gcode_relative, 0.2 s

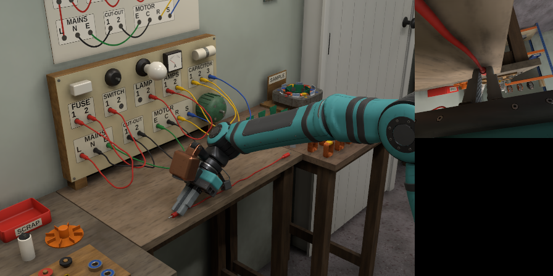R 790 -153 16, 33 73 -60, -91 41 0, 10. Base. Camera 294 852 723, 34 -84 -41, -93 -37 -3

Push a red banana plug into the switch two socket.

G91 G1 X-0.4 Y-1.1 Z15.9 A4.4 B1.5 C-2.0 S0.2
